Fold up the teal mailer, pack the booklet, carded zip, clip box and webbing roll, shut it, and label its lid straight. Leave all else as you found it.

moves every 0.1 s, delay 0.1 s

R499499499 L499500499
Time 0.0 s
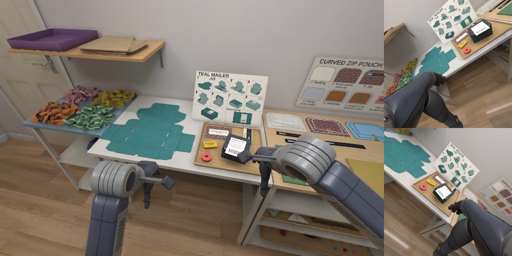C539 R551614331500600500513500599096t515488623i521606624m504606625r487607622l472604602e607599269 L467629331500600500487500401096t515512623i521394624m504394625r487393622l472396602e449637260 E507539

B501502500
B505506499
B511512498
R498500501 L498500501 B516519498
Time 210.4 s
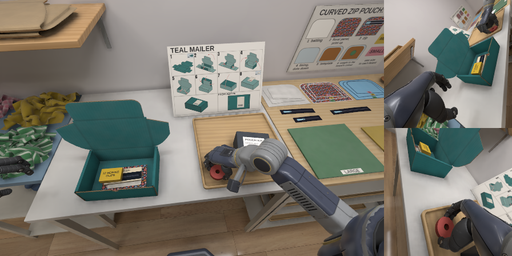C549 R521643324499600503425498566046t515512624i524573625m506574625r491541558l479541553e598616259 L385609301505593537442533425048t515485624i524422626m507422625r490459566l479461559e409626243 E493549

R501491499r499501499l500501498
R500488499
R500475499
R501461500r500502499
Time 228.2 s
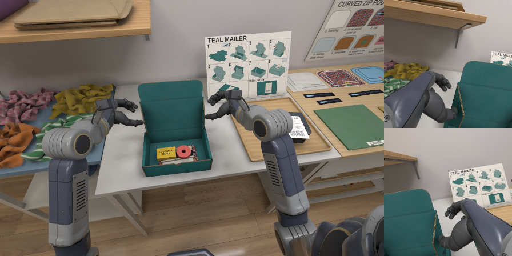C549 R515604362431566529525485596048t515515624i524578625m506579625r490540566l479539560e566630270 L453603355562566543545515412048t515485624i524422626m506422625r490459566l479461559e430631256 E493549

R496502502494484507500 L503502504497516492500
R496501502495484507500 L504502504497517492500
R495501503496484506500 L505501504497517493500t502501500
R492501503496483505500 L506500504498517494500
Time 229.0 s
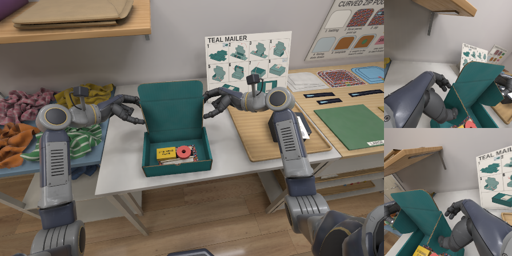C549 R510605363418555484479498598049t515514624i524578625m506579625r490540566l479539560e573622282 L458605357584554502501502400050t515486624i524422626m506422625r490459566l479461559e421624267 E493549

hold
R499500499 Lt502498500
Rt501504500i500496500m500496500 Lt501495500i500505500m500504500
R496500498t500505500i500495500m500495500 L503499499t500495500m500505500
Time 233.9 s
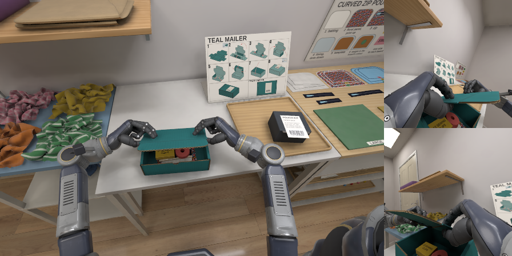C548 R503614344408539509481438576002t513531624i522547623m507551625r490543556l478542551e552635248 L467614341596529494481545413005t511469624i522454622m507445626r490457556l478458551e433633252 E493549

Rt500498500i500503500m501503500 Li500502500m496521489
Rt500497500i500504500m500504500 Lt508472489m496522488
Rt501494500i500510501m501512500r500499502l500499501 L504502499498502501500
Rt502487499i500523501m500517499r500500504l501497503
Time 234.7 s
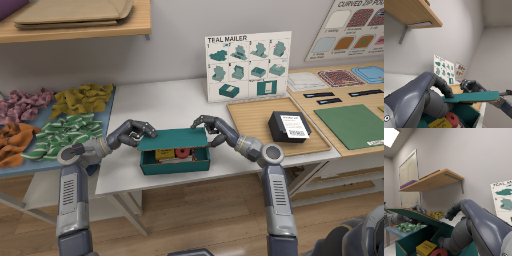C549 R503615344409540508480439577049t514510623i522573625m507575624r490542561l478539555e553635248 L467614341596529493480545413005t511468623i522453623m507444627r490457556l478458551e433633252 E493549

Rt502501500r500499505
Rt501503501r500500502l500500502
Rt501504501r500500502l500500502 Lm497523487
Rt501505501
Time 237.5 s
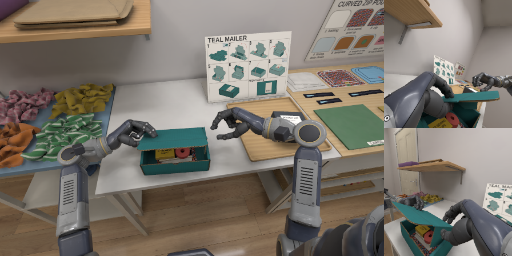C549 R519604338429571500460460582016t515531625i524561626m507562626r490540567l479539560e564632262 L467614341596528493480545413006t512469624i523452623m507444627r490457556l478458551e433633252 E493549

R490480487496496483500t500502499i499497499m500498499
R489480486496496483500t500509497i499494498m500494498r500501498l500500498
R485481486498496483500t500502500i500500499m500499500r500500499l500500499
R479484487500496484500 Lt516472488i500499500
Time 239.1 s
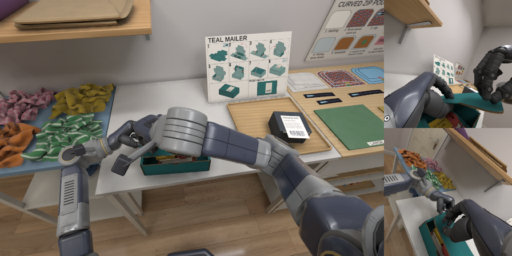C549 R470602320490598514438483577003t514539624i523557626m506557625r490540566l478539560e554601311 L467615340596528492480545413006t512470624i522455622m507445627r490457556l478458551e434633251 E493549

R504524497513500512500
R504523500513499512500t500495501
R503521505514500512500e536527456
R502521511514500512500e534520457 L502499499
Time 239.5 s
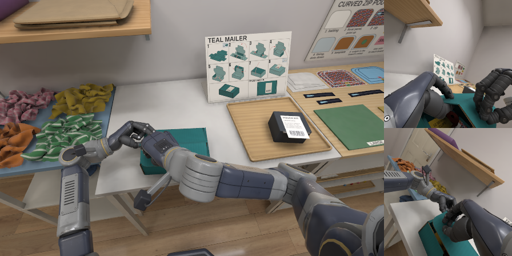C549 R471611319474591533443458570003t515539624i523557626m506557625r490540566l478539560e567615296 L467615340596528492480545413006t511470624i521455622m507445627r490457556l478458551e433633251 E493549

R502520517513500511500t500499501m500502502e529514461
R502516520512501510500t500501500e521510467
R502511515507501506500m500505504
Rm500507505
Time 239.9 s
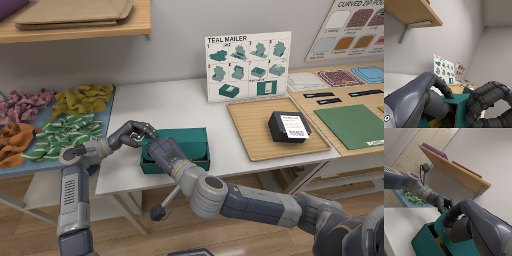C549 R470617325459576550451435558004t515535625i523557626m506552622r490540566l478539560e579621280 L467615341596529493480545413005t511469624i521454623m507444627r490457556l478458551e433633252 E493549

Rm500508505
R503506508m500509504
Rm500510504
Rm500510503
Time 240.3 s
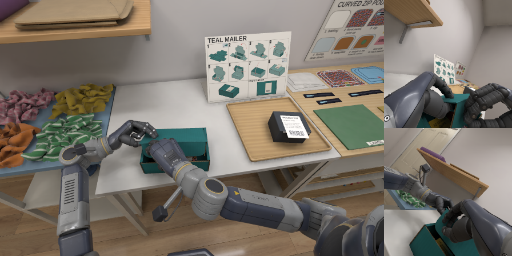C549 R469617325457574552453432556003t515536624i523557626m506553625r490540566l478539560e579622278 L467615342596529493480545413005t511469624i521454623m507444627r490457556l478458551e433633252 E493549

Rm500510503
R503506508m500511503 L503501496
R502509508499503499500 L503504494501502501500
R502513509499504499500 L503507492504501502500
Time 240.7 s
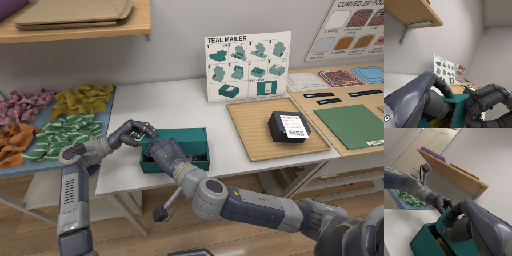C549 R469618325457573553453432556004t515536624i523557626m507555625r490540566l478539560e580622278 L467615342596529493480545413005t512468624i521453623m507443628r490457556l478458551e433633252 E493549

R502514509498505499500m499511504 L504509491505501502500t517474489i499505497
R503514509498505499500 L504510490505502502500t507473488i499507496m498523488
R504513510m499513505 L504511490505503501500
R505511510 L505511491505503501500
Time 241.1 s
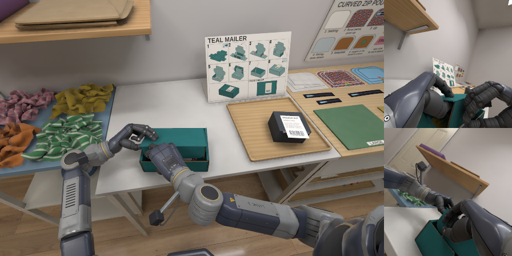C548 R469622325459573554455432558004t515536624i523557626m506554624r490540566l478539560e578624275 L467618340595530498481555418004t510465623i522451623m507440629r490457556l478458551e434633250 E493549

R506509509m499514505 L505511491505502502500
R506507508499503500500m499515505 L504511490505502502500
R506504509m499516505 L504509491
Rm499516505 L504506493500503502500
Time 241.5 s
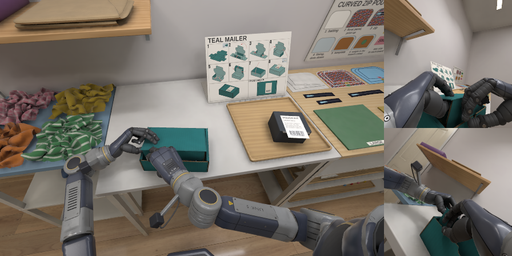C549 R469625324459574553455432558003t515536624i523557626m506553624r490540566l478539560e578625273 L467621339595530501481563424004t509462622i523449624m507438630r490457556l478458551e436634249 E493549

Rm499517505
Rm499518506
hold
Rm499519505
R506499510499503499500
R507491508497504498500m499519505
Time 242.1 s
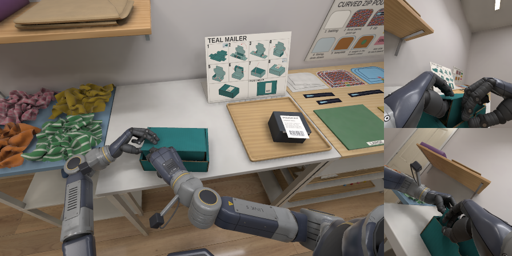C549 R469626324459574553455433558004t515536624i523557626m506554625r490540566l478539560e578625273 L467621339595530501481563425004t509462622i523449624m507438630r490457556l478458551e435634249 E493549

R508482504495506497500m499520505
R508477501495507496500 Lt508479491
R508476501494506495500
R510480506492501494500m500516504
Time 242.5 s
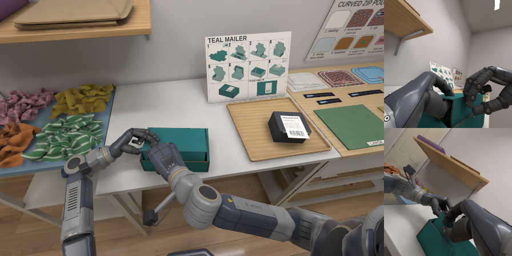C549 R470618323466579551456439566008t515536624i523557626m506562626r490540566l478539560e573626274 L467622338595530500480563425004t509462622i523449624m507438630r490457556l478458551e436634248 E493549

R511483508491496494500m501499500 Lt510476489i498508496
R511483509491495494500m501487497
R510484510491495493500m500485496
R510492518490494492500m500490497
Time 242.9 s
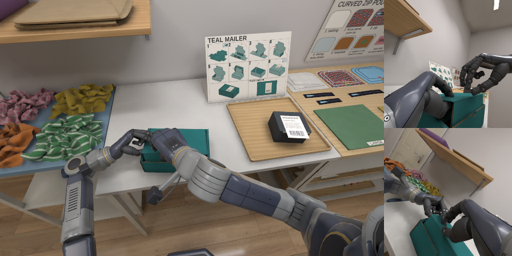C549 R475611326472588538447453571009t515536624i523557626m506564628r490540566l478539560e570622284 L467622337595530499479563425004t508463622i522450623m507439630r490457556l478458551e436634248 E493549

R510501527488494490500
R510505531488495490500
R508505528489495491500
R505506515493497495500e503485513
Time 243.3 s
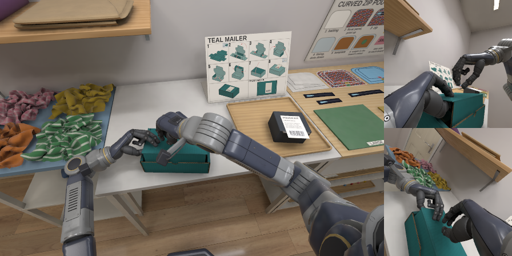C549 R480612338483597519436474572006t515536624i523557626m506557625r490540566l478539560e571611298 L467622337595530499479563425004t509463622i522450623m507439630r490457556l478458551e436634248 E493549

R502506502e503497502
R501507496500500500500
R500507495 Lt510475489i499507497m497525487
hold
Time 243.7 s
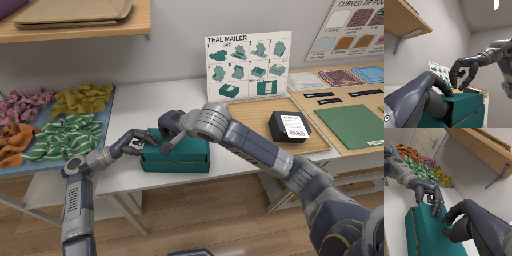C549 R481615339486598515434479572006t515536624i523557626m506557625r490540566l478539560e573608300 L467622337595530499479563425004t509463622i522450623m507439629r490457556l478458551e436634248 E493549

R500501499
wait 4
R501499499
hold
Lt509474488i498506497
hold
hold
Lt505486495i499503499m496513495
Lt500501500i500501500m500501500
Lt500502500i500499500m500499500
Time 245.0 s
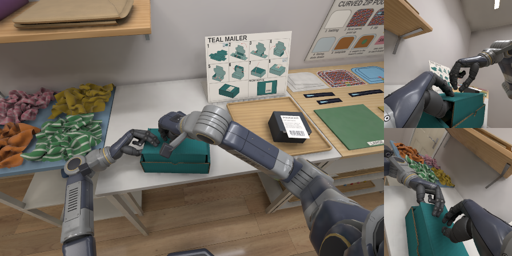C549 R481615339486598515434479572006t515536624i523557626m506557625r490540566l478539560e573609299 L467622337595531499479562425004t510464622i524450624m510440629r490457556l478458551e436634248 E493549

Lt500503500i500497500m501498499
Lt501503500i500496500m500497499
Lt502507501i501490501m499491498r500501502l500501501
L501500499t505512501i501485500m499487497r501503503l500500503
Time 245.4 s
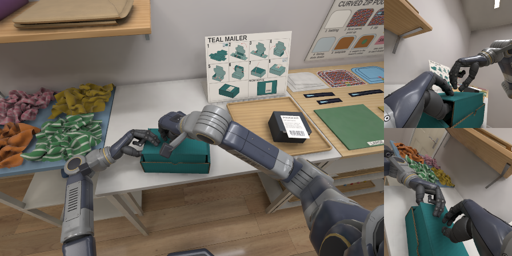C549 R481615339486598515434479572006t515536624i523557626m506557625r490540566l478539560e573609299 L468622337595531498478562424012t509468622i524446624m511436628r490457556l478458551e436634248 E493549

Lt507512501i500488501m497493497r500502506l501502504
Lt507510501m497500499r500501504l501502506
Lt506505501m497504500r500500503
Lr500500503l500501504
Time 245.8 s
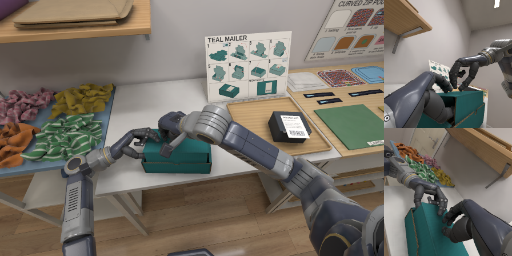C549 R481615339486598515434479572006t515536624i523557626m506557625r490540566l478539560e573609299 L468622337595532498478562424037t516483624i524432625m508429626r490460561l479461557e436634248 E493549

Lt501496500m499502499r500500504
Lt499482497i499506499m499507497r500500502l501500500
Lt500471493i498511497m499512495r500499498l501499497
Lt501469491i498513496m499515494r500500497
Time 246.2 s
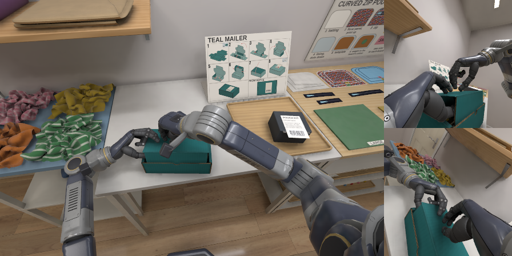C549 R481615339486598515434479572006t515536624i523557626m506557625r490540566l478539560e573609299 L468622337595532498478562424027t516475623i524436625m506430625r490460565l479461559e436634248 E493549

Lt501485496i499507498m499515494r500500497
Lt500497500i500503500m500511497r500500497l500500498
Lt500502501i500499501m500508498l500500498
L494501499499500500500t500505502i501497502m500506499r500500497l500499498
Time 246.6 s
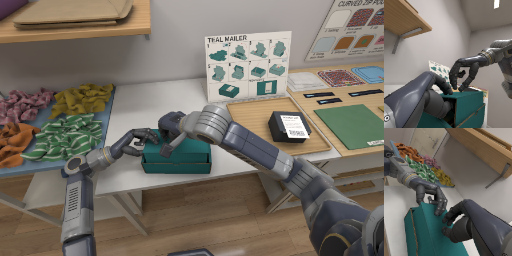C549 R481616339486598515434479572006t515536624i523557626m506557625r490540566l478539560e573609299 L468622337595531499478562425010t515463621i523443623m507434625r490459561l479460555e436634248 E493549

L483500499t500506502i501495502m499504500r500499497l501499498
L474498499m499503499l500499498
L469496499t501503500i500497500m499501499r499498499
L466492498t501499500i500501500m500504500r499499501l500500501
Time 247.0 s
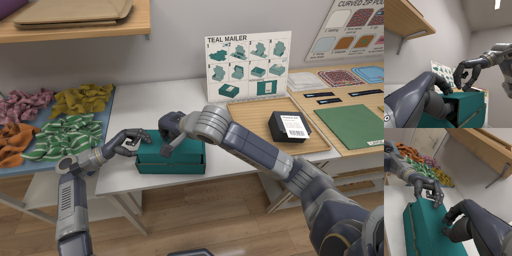C549 R481615339486598515434479572006t515536624i523557626m506557625r490540566l478539560e573609299 L459622337595531498478562424019t514471624i523438625m506435625r490459558l479459553e434633249 E493549

L463487495t501499500m500503500r500500503l500501502
R503503496 L465478489t500504501i500494501m500496501r500502508l501502507e484495505
R506508492 L470468481
R507512490 L480471481r500501505
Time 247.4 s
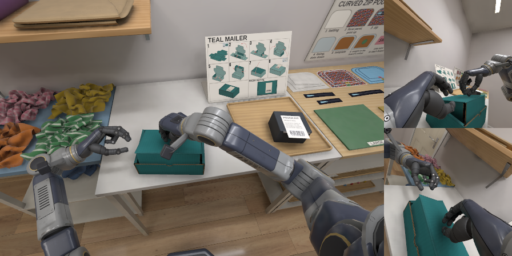C549 R482617338486598515434479572004t515538624i523557626m506557625r490540566l478539560e573610298 L444614334595531499479561424022t515472624i523435625m506434625r490460563l479461557e428632253 E493549

R506514491 L492486490l500500501
R505515494t500497501
R504515496t500496501
R503512496
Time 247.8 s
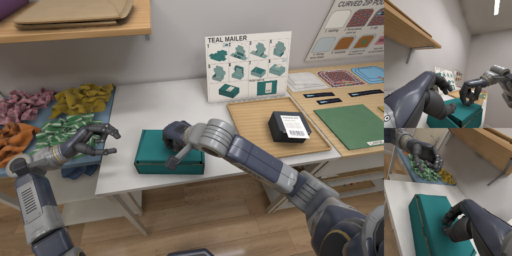C549 R484623335486598515434479572003t515539624i523557626m506557625r490540566l478539560e575615292 L440609331595531498478561424028t515475624i523432626m506432626r490460566l479461560e426631253 E493549

R502508498t500496501
R501506498
R501505499
R500505499
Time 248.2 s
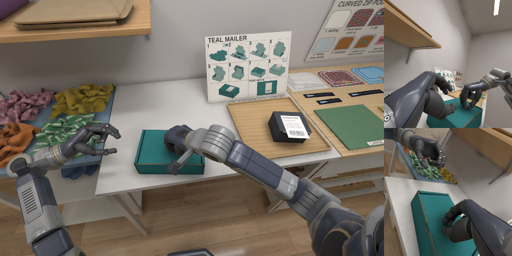C549 R484626335486598515434479572004t515538624i523557626m506557625r490540566l478539560e576617288 L440609331595531498478561424028t515475624i523432626m506432626r490460566l479461560e426631253 E493549

Rt499495502
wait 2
R500505500t500494502
Rt500493501
hold
Rt500492501
hold
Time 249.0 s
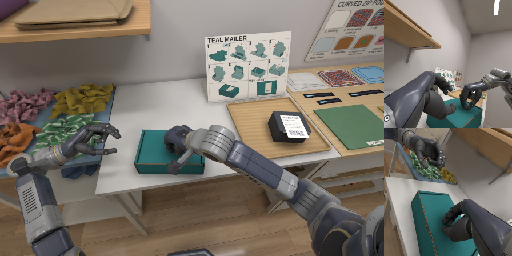C549 R484626335486598515434479572004t515538624i523557626m506557625r490540566l478539560e576617288 L440609331595531498478561424028t515475624i523432626m506432626r490460566l479461560e426631253 E493549

hold
Rt500492503
L501499500
Rt500491503
hold
Rt499490502
hold
R499504499 L499499500501500501500
R495495498 L496498501503503506500
R492486497500499500500t500490502 L492497502505506512500
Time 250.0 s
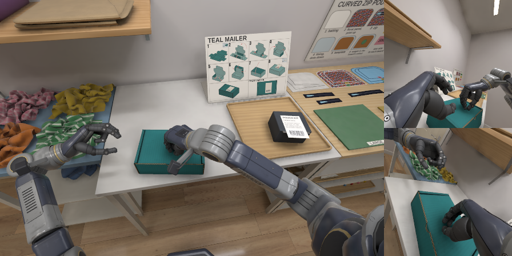C549 R484626335486598515434479572004t515538625i523557626m506557625r490540566l478539560e576617289 L440609331595532498478562424028t515475624i523432626m506432626r490460566l479461560e426631253 E493549

R494479496t501498500 L490496503505507515500
R502477496500499501500t501506499e501488513 L490495502506508515500
R523480499500499502500t500507498e517493498 L491495502506508515500
R543484501500500502500e529501480 L492495502506507515500
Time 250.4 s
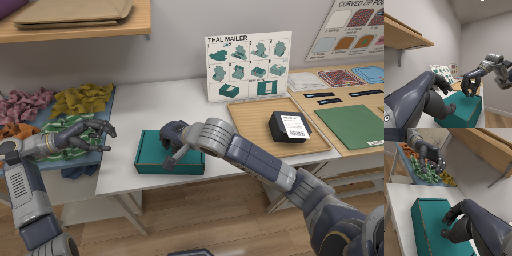C549 R482618333485598515433479571011t515531626i523557626m506557625r490540566l478539560e575613294 L436608332586551492458561433028t515475624i523432626m506432626r490460566l479461560e418626260 E493549

R551485501499500503500t500503499e532503472 L492495502506507515500e479483512
R551485501499500503500e530502470 L492495502506507514500e475482509
R551486502499500503500e527501470 L491496502506507514500e475481507
R550486502499500503500 L491496502506508515500e477480507
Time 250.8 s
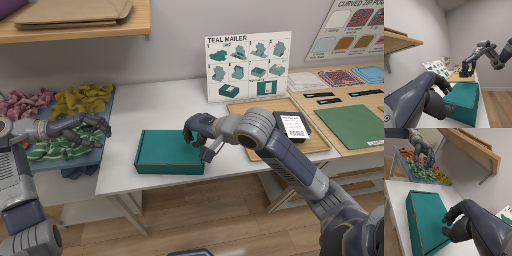C549 R502612334481597514434476571005t515537624i523557626m506557625r490540566l478539560e587614283 L431607333571569489438555445028t515475624i523432626m506432626r490460566l479461560e408619266 E493549

R550486502499500503500 L491496502506508515500e478479506
R548487501499500502500 L491496502506507514500e479479504
R530492500499500501500 L492496501506507514500e480479503
R509497500 L492497501507507515500e481478503
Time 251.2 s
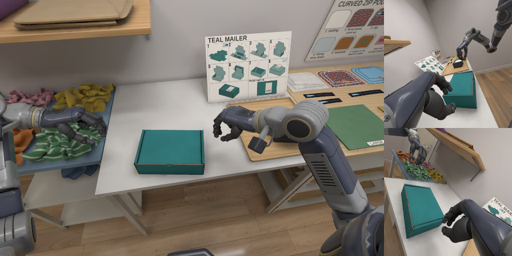C549 R524605335476596514435474571005t515537624i523557626m506557625r490540566l478539560e596614270 L426606335552584489421544458028t515475624i523432626m506432626r490460566l479461560e398610268 E493549

L491497502507507515500e482478503
L491497502506507514500e483477502
L492497501506507514500e484477502
L492496501506507515500e485476501
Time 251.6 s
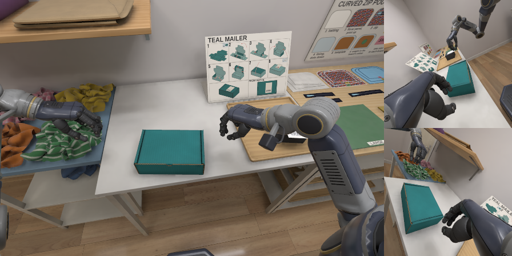C549 R526605335476596513435474571005t515537624i523557626m506557625r490540566l478539560e597613269 L421605336531595493408528471028t515475624i523432626m506432626r490460566l479461560e390600269 E493549

L492496501506508515500e486475501
L493497501506507513500e488478500
L495499500504504508500e494489499
Le498496500
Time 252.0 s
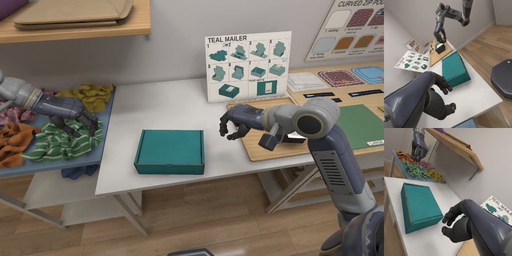C549 R526605335476596513435474571005t515537624i523557626m506557625r490540566l478539560e597613269 L416604337509600500402509484028t515475624i523432626m506432626r490460566l479461560e384590269 E493549

hold
L501499499
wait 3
L501500498
hold
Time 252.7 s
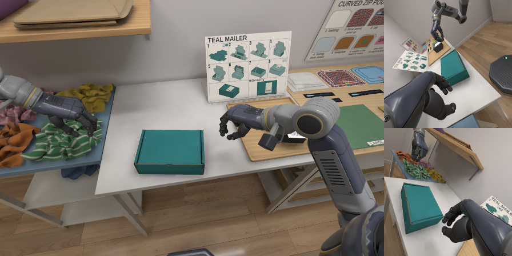C549 R526605335476596513435474572005t515537624i523557626m506557625r490540566l478539560e597613269 L416604337507600501401507485028t515475624i523432626m506432626r490460566l479461560e383589269 E493549

hold
hold
L501499499 B498496501
B493486504
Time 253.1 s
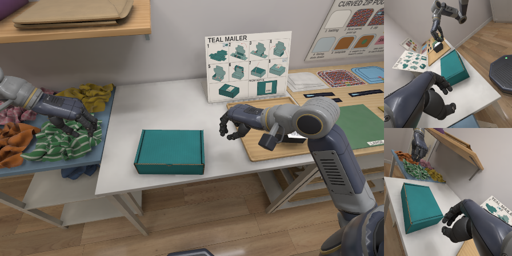C549 R526605335476596513435475572005t515537624i523557626m506557625r490540566l478539560e597613269 L416604337507600501401507485028t515475624i523432626m506432626r490460566l479461560e383589269 E493549

B485472508
R506499497 B479461511
B477456512
B478457511
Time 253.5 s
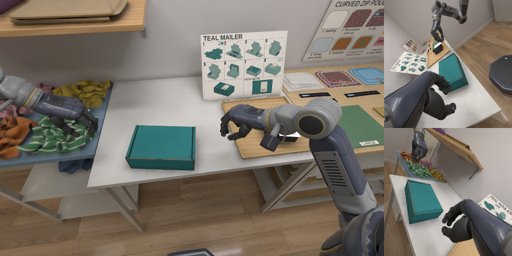C549 R527604334477596513435475572005t515537624i523557626m506557625r490540566l478539560e596613269 L417604337507600501401507485028t515475624i523432626m506432626r490460566l479461560e382589270 E493549

B482465509
B489478507
B496492503
hold
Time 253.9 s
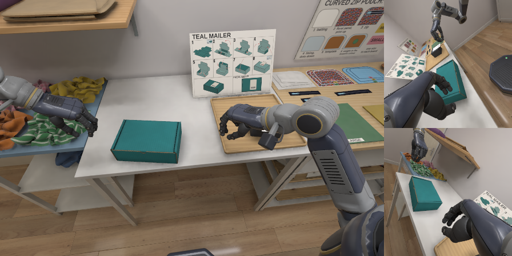C548 R526605335476596513435474571005t515537624i523557626m506557625r490540566l478539560e595613270 L415604338506600501401506485028t515475624i523432626m506432626r490460566l479461560e381589270 E493549

hold
hold
hold
L503498498
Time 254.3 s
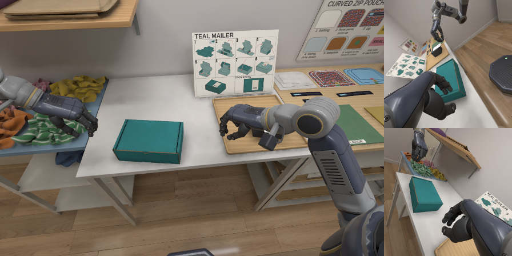C549 R527605335477596513435475572005t515537624i523557626m506557625r490540566l478539560e598613269 L416604337507600501401507485028t515475624i523432626m506432626r490460566l479461560e384589269 E493549

hold
hold
hold
hold
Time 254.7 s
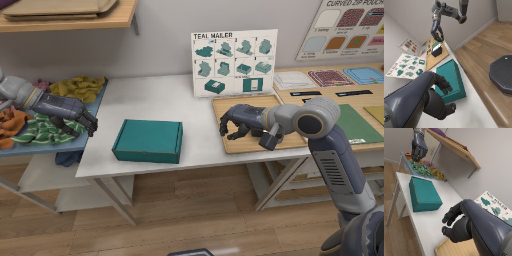C549 R526605335476596513435474572005t515537624i523557626m506557625r490540566l478539560e597613269 L416604337507600501401507485028t515475624i523432626m506432626r490460566l479461560e383589269 E493549

Ri500501500
Rt500494501i501509502m499496497
Rt499478503i499525503m499486483
Rt500464501i495538500m499483464
Rt501461498i492538496m502491460
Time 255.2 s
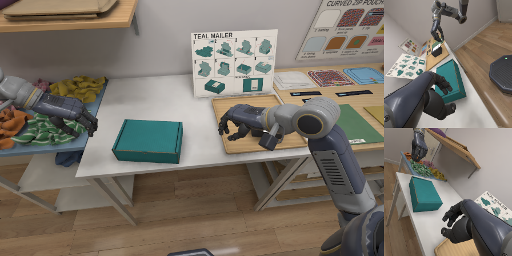C549 R526605335476596513435474572015t515529626i524567628m504551620r490540566l478539560e597613269 L416604337507600501401507485028t515475624i523432626m506432626r490460566l479461560e383589269 E493549

Rt501471496m501500471
Ri496511497
hold
Rm500501497
